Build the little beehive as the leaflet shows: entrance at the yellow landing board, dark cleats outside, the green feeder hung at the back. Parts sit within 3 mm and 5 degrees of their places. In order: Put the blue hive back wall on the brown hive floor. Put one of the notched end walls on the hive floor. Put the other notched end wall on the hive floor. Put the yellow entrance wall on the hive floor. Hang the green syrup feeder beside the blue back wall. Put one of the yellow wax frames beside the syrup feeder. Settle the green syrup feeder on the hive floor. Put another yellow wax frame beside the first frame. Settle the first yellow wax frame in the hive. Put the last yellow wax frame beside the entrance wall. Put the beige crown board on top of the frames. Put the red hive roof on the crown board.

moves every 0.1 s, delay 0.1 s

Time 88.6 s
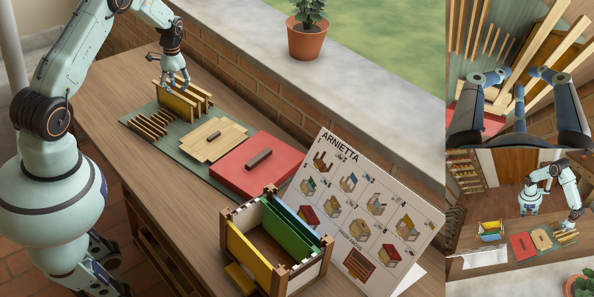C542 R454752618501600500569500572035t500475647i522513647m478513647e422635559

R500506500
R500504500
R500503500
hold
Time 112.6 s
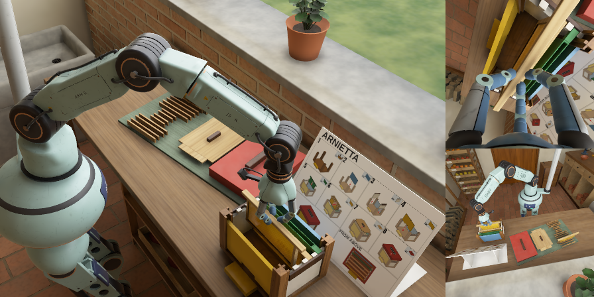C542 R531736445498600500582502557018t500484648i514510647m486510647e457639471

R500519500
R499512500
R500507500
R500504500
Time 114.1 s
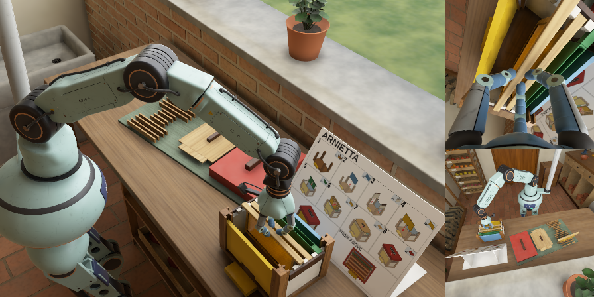C542 R531745445498600500582502558018t500484648i514510647m486510647e459643471

R499502500
R499502500
R500503500
R500504500
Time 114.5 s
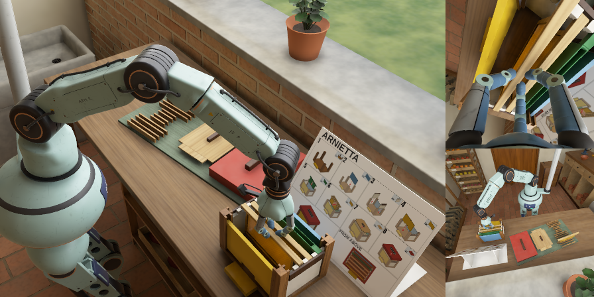C542 R530747445498600500582502557018t500484648i514510647m486510647e460643471

R500504500499500499500
R500503500
R500501501499500499500
hold
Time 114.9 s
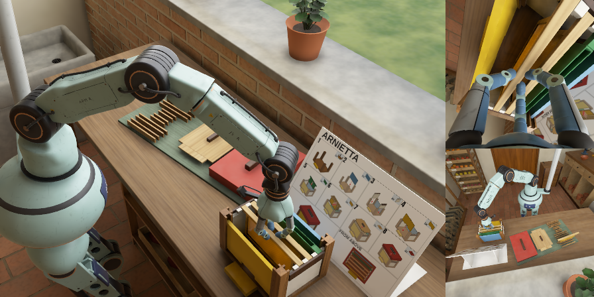C542 R531748445500600499582501557018t500484648i514510647m486510647e460643471

hold
hold
Rt500487499i511506500m489506500
Rt500487497i509505498m491505498
Rt500489496
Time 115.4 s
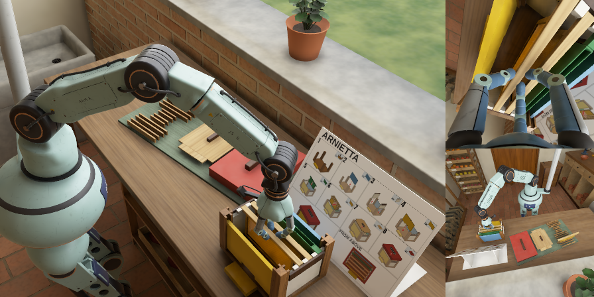C542 R531748445500600498582501557030t500477646i519512646m481513646e460643471

Rt500494500i509506500m492505500
Rt500502502i504503501m498502501
Rt500504503i503503504m500501503
Rt500505502i497501503m504500503
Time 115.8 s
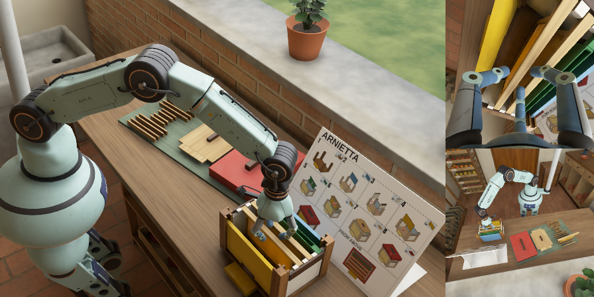C542 R530748445500600498582501557039t500474647i524515646m476515646e459643471

Ri493500503m506499503
Ri492501502m506499502
Ri493502501
Ri496503499m502501499
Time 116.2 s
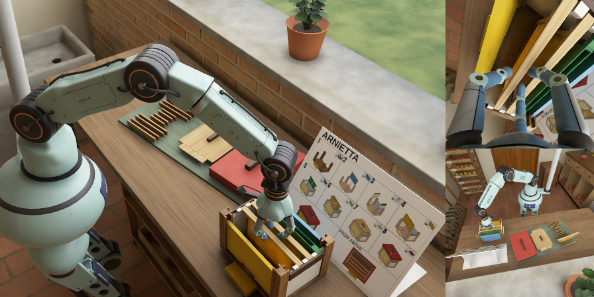C542 R530748445500600498582501558030t500477648i518513649m482514649e459643471

hold
R501500500i504501499m497501499
R501494500i502500501m498500501
R500486501t500499500
R498476504t500494500i506503500m494503500
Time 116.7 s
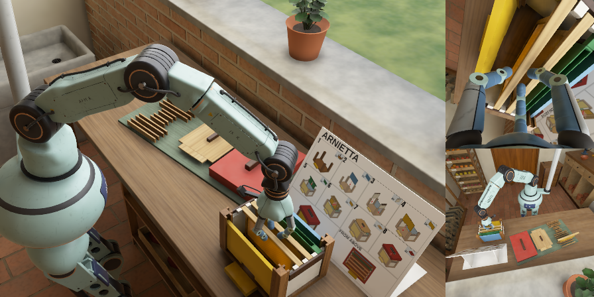C542 R531746445500600498582501558031t500477648i519514648m481514649e459641471

R496469511500500499500t500498500i505501499m496501499
R491470525498500495500t500499499i503500498m497499498
R485478539496500490500t500502499i501498499m500498499
R481487547496499485500i499498499m501498499
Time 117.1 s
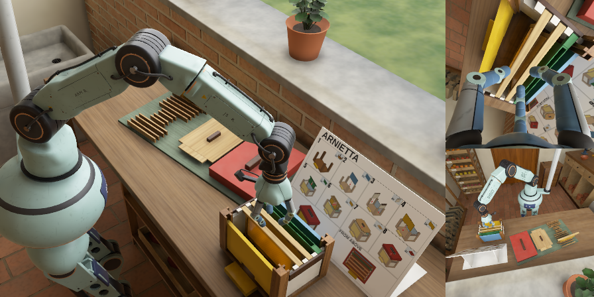C542 R527733455508600495582496558037t500474647i522514647m477514647e450627479

R481495549497498483500
R481498548498498482500
R482498547500498482500
R481498547502498482500
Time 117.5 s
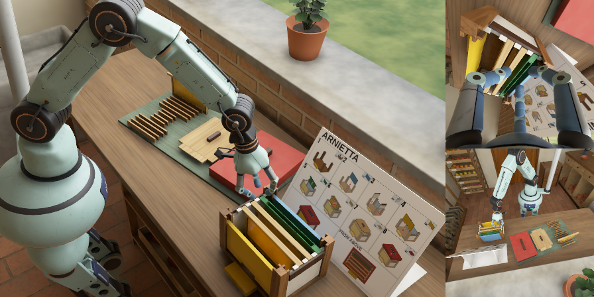C542 R521732474531595492577479560035t500475647i522513647m478513647e437613490

R482498545503498483500
R483498545504497482500
R484498546505496482500
R485498548507496483500
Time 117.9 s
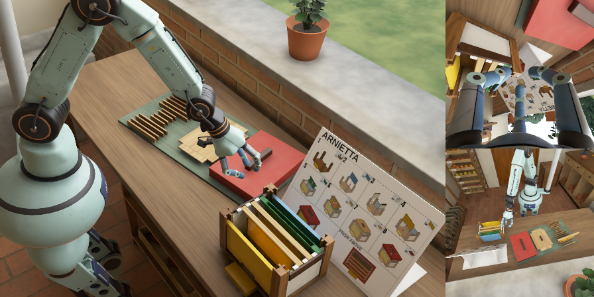C542 R514731493556583498566457562035t500475647i522513647m478513647e429608497

R487498547508496484500
R490499547509495484500
R493499547510494485500
R494499550510494488500
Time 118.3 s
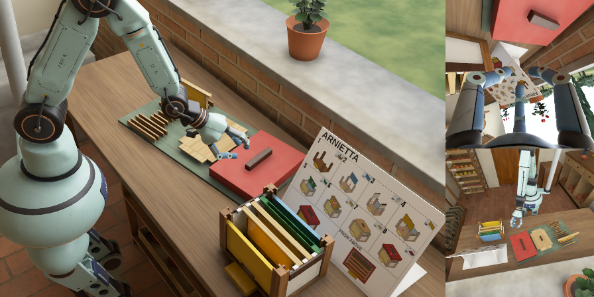C542 R509730514574567510550436559035t500475647i522513647m478513647e430609504

R493499552510494493500
R489500552510493498500
R485500551509493501500
R481501549508493504500
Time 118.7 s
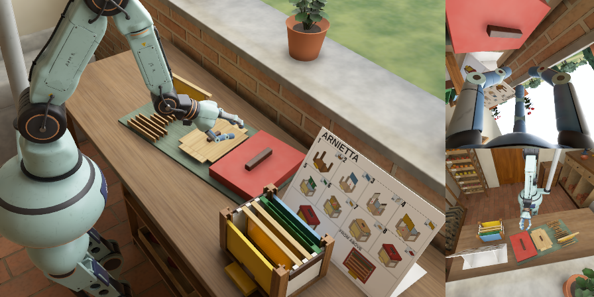C542 R506729537577558526539424553035t500475647i522513647m478513647e430611513

R477501547507493506500
R475501546505494511500
R475501544501494515500
R477501543498494517500
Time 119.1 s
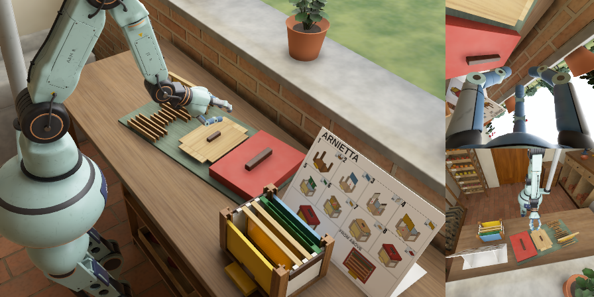C542 R495729558567564537544425550035t500475647i522513647m478513647e425609518

R480502544497495518500
R483502545496496519500
R484502546494496519500
R485501547492496518500
